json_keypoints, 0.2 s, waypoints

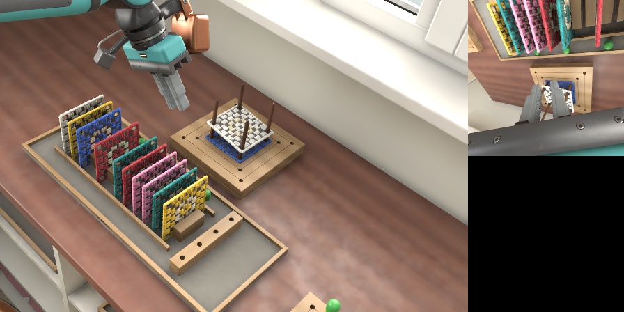R 573 -224 979, 9 -44 -89, 14 89 -42, 16. Camera -34 -667 1593, 64 33 -70, 55 -83 11
{"arm": {"points": [562.6, -171.7, 1086.3, 570.9, -240.5, 986.6, 576.1, -208.1, 971.3]}}

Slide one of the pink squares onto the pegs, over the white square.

{"arm": {"points": [521.8, -205.8, 1081.5, 533.3, -253.6, 970.5, 538.8, -218.8, 962.0]}}
